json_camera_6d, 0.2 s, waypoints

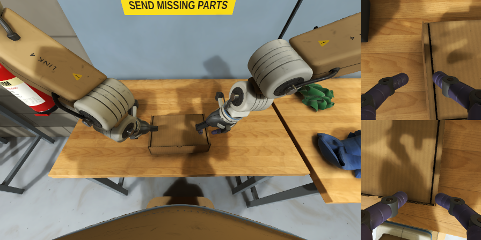R 102 44 502, -21 40 89, 98 4 21, 35, tips 0 -26 146, 0 26 147. L -140 39 538, 3 13 99, 100 -4 -2, 30, tips 0 23 146, 0 -24 147. Base. Head 0 53. Camera 560, 0 -60 -80
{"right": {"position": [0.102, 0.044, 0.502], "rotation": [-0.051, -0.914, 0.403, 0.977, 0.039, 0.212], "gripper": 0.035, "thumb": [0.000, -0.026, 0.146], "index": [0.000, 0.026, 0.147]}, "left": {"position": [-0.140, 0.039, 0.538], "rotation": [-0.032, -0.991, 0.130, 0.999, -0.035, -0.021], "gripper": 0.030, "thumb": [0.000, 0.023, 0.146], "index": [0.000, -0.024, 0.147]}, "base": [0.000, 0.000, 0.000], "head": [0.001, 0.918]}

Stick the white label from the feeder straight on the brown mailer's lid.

{"right": {"position": [0.100, 0.035, 0.506], "rotation": [0.205, -0.850, 0.485, 0.947, 0.297, 0.122], "gripper": 0.025, "thumb": [0.000, -0.022, 0.145], "index": [0.000, 0.020, 0.145]}, "left": {"position": [-0.171, 0.030, 0.550], "rotation": [-0.287, -0.956, 0.057, 0.958, -0.287, 0.004], "gripper": 0.019, "thumb": [0.000, 0.020, 0.145], "index": [0.000, -0.019, 0.145]}, "base": [0.000, 0.000, 0.000], "head": [0.001, 0.918]}
